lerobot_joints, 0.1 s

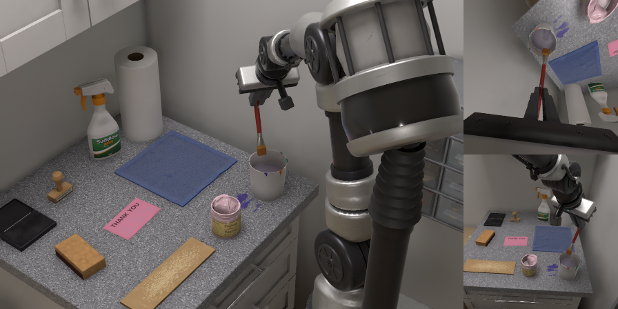R joints 22 11 -16 116 4 17 0, 470 -345 1146, 46 -38 -80, 64 77 0, 9. Torso joints 263. Camera -378 891 2149, 47 -63 -61, -81 -59 -1
{"j1.pos": 22.1, "j2.pos": 10.8, "j3.pos": -16.0, "j4.pos": 115.7, "j5.pos": 4.0, "j6.pos": 17.2, "j7.pos": -0.3, "grip.pos": 7, "t1.pos": 263.0}

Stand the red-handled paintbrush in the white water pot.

{"j1.pos": 21.0, "j2.pos": 7.5, "j3.pos": -19.3, "j4.pos": 121.2, "j5.pos": 4.1, "j6.pos": 12.9, "j7.pos": 6.5, "grip.pos": 3, "t1.pos": 263.0}
